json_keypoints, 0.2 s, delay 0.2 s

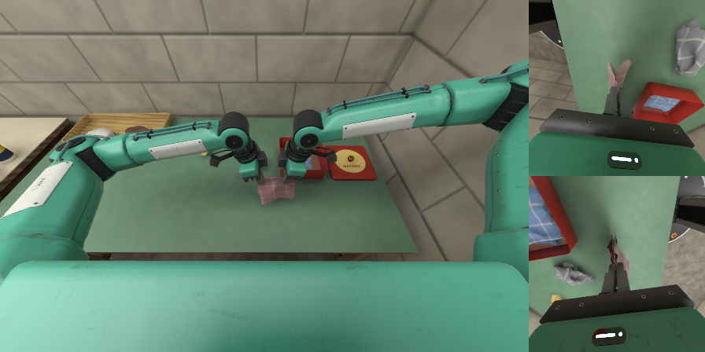R 457 -68 178, -2 16 -99, -100 0 2, 3. L 456 12 177, -3 -30 -95, 100 0 -3, 3. Base. Head 0 54. Camera 128 1 660, 58 0 -81, 0 -100 0
{"right": {"points": [459.5, -87.5, 296.4, 468.9, -68.1, 177.8, 445.9, -68.1, 178.2]}, "left": {"points": [459.9, 47.8, 291.6, 467.6, 12.2, 176.7, 444.4, 12.2, 177.5]}, "base": [0.0, 0.0, 0.000], "head": [0.002, 0.949]}

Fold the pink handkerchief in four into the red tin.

{"right": {"points": [500.2, -141.3, 292.6, 493.0, -122.6, 173.9, 472.3, -122.6, 177.0]}, "left": {"points": [500.0, -5.7, 288.5, 491.8, -41.2, 173.7, 472.0, -41.1, 176.9]}, "base": [0.0, 0.2, 0.000]}
